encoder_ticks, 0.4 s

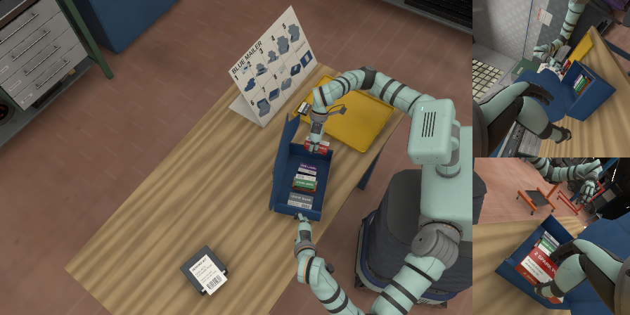R joints 82 56 -35 105 129 -99 11, 523 -97 114, -1 -1 -100, 12 99 -1, 41, tips 12 8 104, 17 61 105, 3 62 105. L joints 50 68 9 106 140 -94 -18, 529 260 183, 35 -31 -89, -10 93 -36, 60, tips 13 -3 105, 18 -76 105, 3 -76 105. Torso joints 105. Base. Camera 497 679 1423, 20 -45 -87, -96 -25 -10
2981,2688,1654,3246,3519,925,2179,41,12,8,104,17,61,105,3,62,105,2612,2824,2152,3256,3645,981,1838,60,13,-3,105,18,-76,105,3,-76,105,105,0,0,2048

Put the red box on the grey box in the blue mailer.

3067,2504,1591,3140,3424,931,2211,26,13,26,102,18,50,103,3,55,103,2609,2820,2153,3256,3643,981,1836,61,12,-4,105,18,-76,105,3,-76,105,107,0,0,2048
